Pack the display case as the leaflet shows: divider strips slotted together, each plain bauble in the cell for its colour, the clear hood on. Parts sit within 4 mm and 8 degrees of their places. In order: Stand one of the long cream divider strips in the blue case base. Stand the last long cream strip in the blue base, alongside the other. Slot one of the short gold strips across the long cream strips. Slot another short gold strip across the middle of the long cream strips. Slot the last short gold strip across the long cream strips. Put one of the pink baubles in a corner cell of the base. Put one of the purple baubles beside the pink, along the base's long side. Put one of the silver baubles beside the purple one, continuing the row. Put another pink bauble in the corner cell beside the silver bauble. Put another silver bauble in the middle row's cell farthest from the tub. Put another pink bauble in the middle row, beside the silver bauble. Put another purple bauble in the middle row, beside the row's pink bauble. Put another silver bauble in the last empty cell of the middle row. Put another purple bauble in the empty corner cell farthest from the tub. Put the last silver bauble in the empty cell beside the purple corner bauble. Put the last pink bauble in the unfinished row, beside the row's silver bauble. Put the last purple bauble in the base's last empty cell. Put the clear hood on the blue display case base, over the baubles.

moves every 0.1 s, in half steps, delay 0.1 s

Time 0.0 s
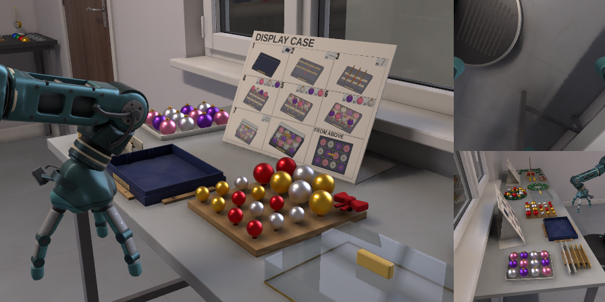C519 R448608440500600500585500553148t500416653i573542653m427542653e417523411

hold
R504500502502498500500t500506500i495497500m505497500
R513498505506494497500t500512500i490494500m510494500
R525492510512486495500t500511500i490494500m510494500
R540486516515476492500t500509500i491495500m509495500
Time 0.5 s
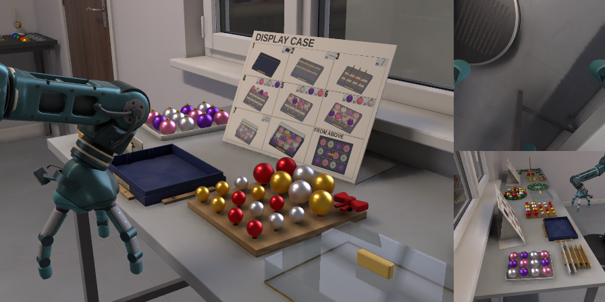C519 R451607442502600505582496557130t500427653i563537653m437537653e417523411

R556476519521466490500t500506500i491495500m509495500
R572462519525454485500t500505500i491495500m509495500
R578450514524448484500t500505500i491495500m509495500
R573442509519444484500t500507500i491495500m509495500
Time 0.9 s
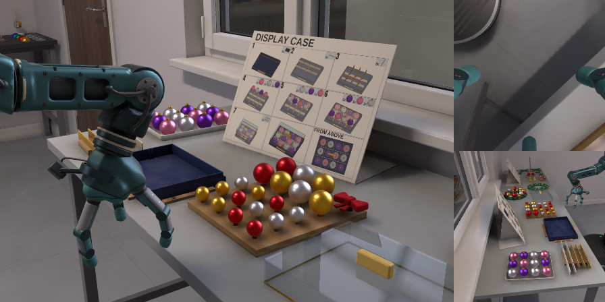C519 R466599446506597524558477578109t500434653i553531653m447531653e420523410

R570440499515442484500t500508500i490494500m510494500
R565440492509440485500t500508500i490494500m510494500
R563442482503440486500t500508500i490494500m510494500
R560448474499440486500t500508500i490494500m510494500
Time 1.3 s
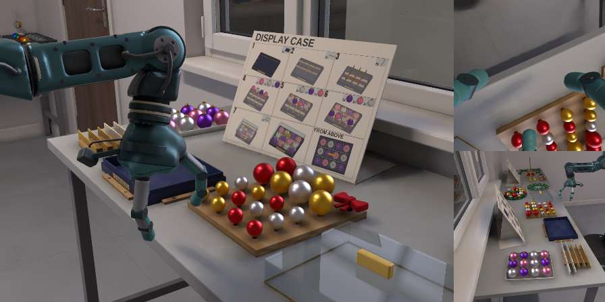C519 R480586445503594533517467593084t500444653i541524653m459524653e424522410

R559460462493438489500t500508500i489494500m511494500
R556470454489438491500t500509500i489494500m511494500
R553482445483440492500t500512500i489494500m511493500
R552494437479442492500t500512500i489493500m511493500
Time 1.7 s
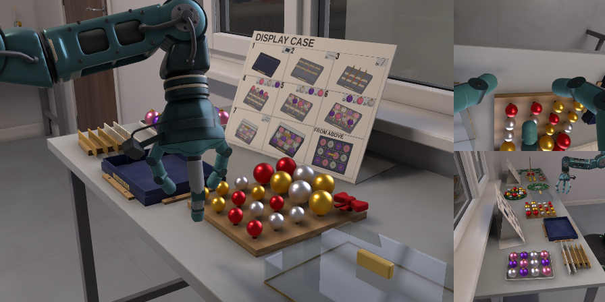C519 R493579435496597526471474592057t500456653i529517653m471517653e429520410

R549508431475444494500t500513499i488493499m512493499
R549518425472446497500t500513499i490494499m507496499
R543522429472454499500t500513500i495497500m505497500
R534522438474464499500t500512500i497498500m504498500
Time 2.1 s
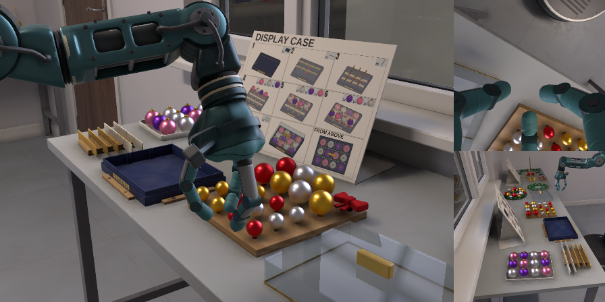C519 R504582419492600504436492577029t500472652i517510652m482511652e434519409

R524516455480474498500t500505500m501499500
R511510473488484499500t500508497i487492494m513492494
R505506487494492499500t500503500i499500500m501499500
Rt500506498i494496497m507496497
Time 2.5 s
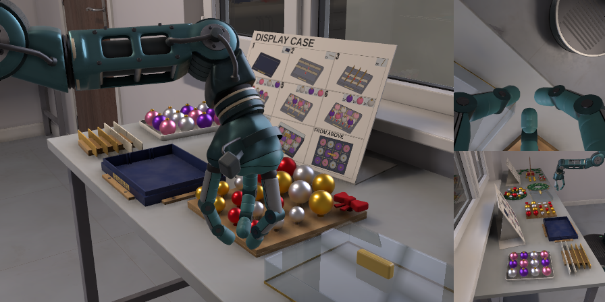C519 R507584411493599493426500567011t500482651i510506650m490506650e436518409

R500502500t500514493i485492490m515491490
Rt500499501i502501501m498501501
Rt500495503i509505504m492505504
B501500502
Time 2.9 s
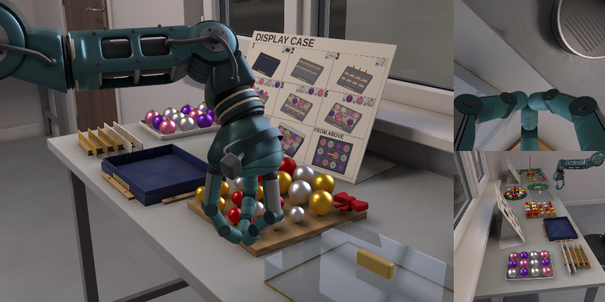C519 R508585411493599492426500567010t500484651i510506650m490506650e436518409

B504500508
Ri502501501 B509500517
B513500525
R502502504 B517501533
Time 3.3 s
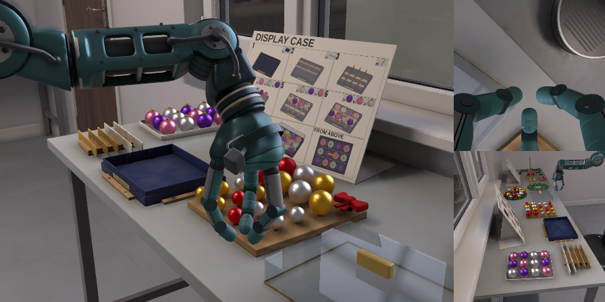C519 R509584418494600492423500564019t500482652i515509652m485509652e438518413

B521501541
B526501547
R500500502 B529501553
B532502560
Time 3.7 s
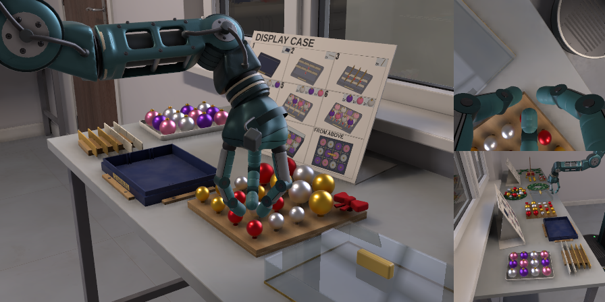C519 R512584442495600492415500553019t500482652i516509652m485509652e442518426

B535502566
R498500504 B537502570
B539503573
B541503578
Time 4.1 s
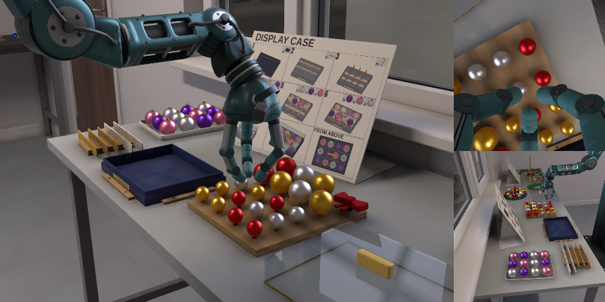C519 R511584477497600491406500534019t500482652i516509652m485509652e446518447

B542503579
B543503581
B544504583
B544504582
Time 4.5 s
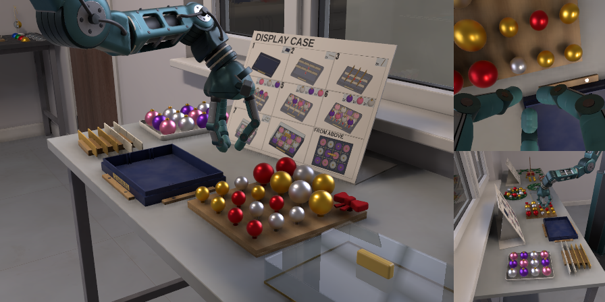C519 R499584517499599490400500510019t500482652i516509652m485509652e444518472

B544504581
B543503578
B541503575
B539503574
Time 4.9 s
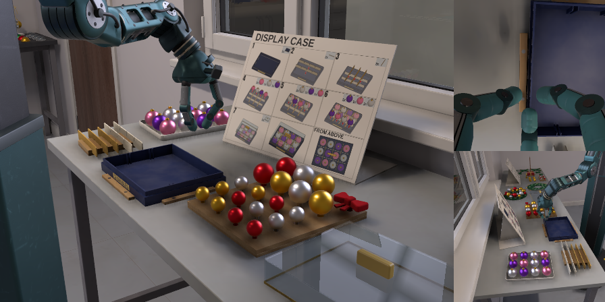C519 R479585553502599490401500486019t500482652i516509652m485509652e436518495

B537503571
B535503565
B532503559
B529502553
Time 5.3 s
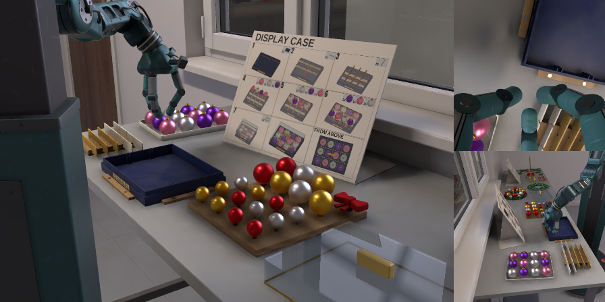C519 R456585578504599490406500465019t500482652i516509652m485509652e426518513

R502500498 B525502545
R502498498500500500500 B521502539
R502498496 B518501533
B514501524
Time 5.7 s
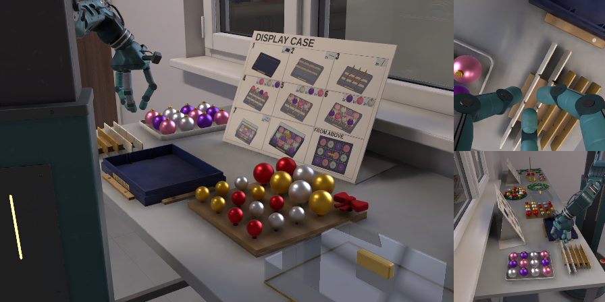C519 R439584591505599491411500454019t500482652i516509652m485509652e418518523

B509501517
R502500500 B504501511
hold
hold
